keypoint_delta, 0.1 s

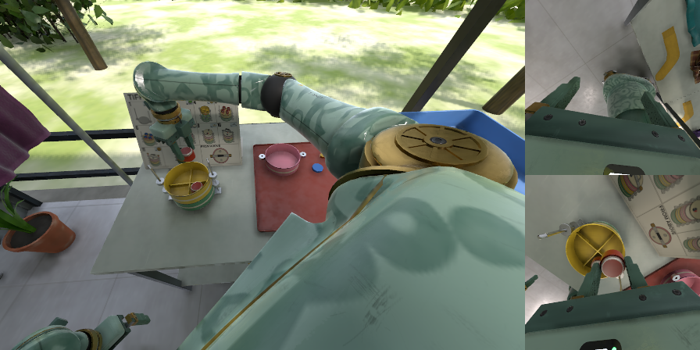R -247 392 410, 0 100 0, 40 0 92, 43. L -356 615 -58, 0 100 0, 65 0 76, 110. Base. Head -50 52. Camera 1385, 0 78 62, 100 0 0

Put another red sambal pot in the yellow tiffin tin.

R466519487499500505496499497 L500500500
